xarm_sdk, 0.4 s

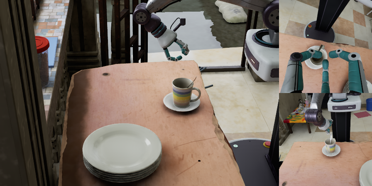R 368 -64 226, -70 14 -70, 27 96 -7, 18, tips 0 -16 111, 14 8 111, -13 8 111. Camera 631 1501 1056, -5 -84 -54, -100 6 0
arm.set_servo_cartesian([368.2, -63.6, 225.9, -174.6, -45.0, 160.6])
arm.set_gripper_position(128)
arm.move_thumb(0.0, -15.9, 111.0)
arm.move_index(13.6, 7.8, 111.3)
arm.move_middle(-13.5, 7.8, 111.2)

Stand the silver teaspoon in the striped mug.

finish()
